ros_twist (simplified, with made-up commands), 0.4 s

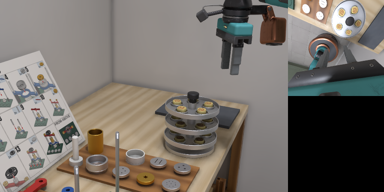R 434 -228 266, 0 0 -100, 27 -96 0, 46. Camera 623 743 536, 3 -94 -35, -100 -4 2

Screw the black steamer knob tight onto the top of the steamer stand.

finished: true
